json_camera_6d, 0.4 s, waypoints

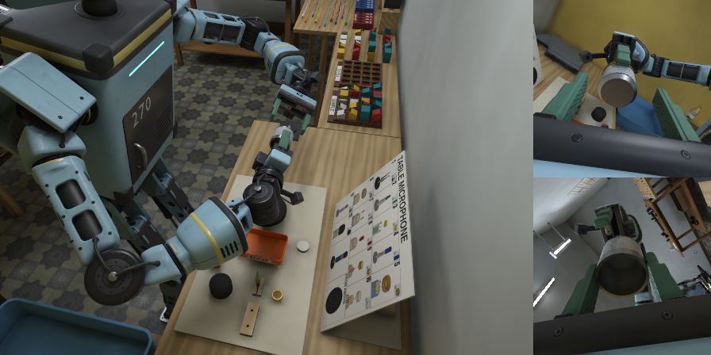R 36 -87 896, 23 -68 70, -39 59 71, 53. L 57 -146 932, -24 68 -70, -89 -43 -12, 78. Base. Camera 889, -2 -70 -71
{"right": {"position": [0.036, -0.087, 0.896], "rotation": [0.892, 0.431, 0.134, -0.391, 0.590, 0.706], "gripper": 0.053}, "left": {"position": [0.057, -0.146, 0.932], "rotation": [0.382, -0.593, -0.709, -0.893, -0.434, -0.118], "gripper": 0.078}, "base": [0.000, 0.000, 0.000]}

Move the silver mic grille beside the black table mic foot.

{"right": {"position": [0.036, -0.087, 0.896], "rotation": [0.893, 0.431, 0.134, -0.391, 0.590, 0.707], "gripper": 0.047}, "left": {"position": [0.044, -0.110, 0.916], "rotation": [0.382, -0.603, -0.701, -0.891, -0.442, -0.105], "gripper": 0.074}, "base": [0.000, 0.000, 0.001]}
